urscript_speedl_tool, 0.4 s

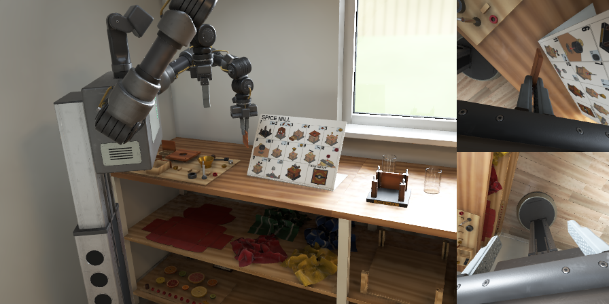R -91 287 1380, 0 100 0, 6 0 -100, 110. L 41 527 1791, 0 100 -1, 98 0 17, 5. Base. Camera 755, -2 33 95, 100 6 0

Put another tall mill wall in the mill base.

speedl(in_tool([0.000, 0.000, 0.000, 0.00, 0.00, 0.00]), a=5) # right
rq_move(0) # right
speedl(in_tool([-0.001, 0.002, -0.001, 0.00, 0.00, 0.00]), a=5) # left
rq_move(255) # left
set_base([0.290, -0.027, -0.484])
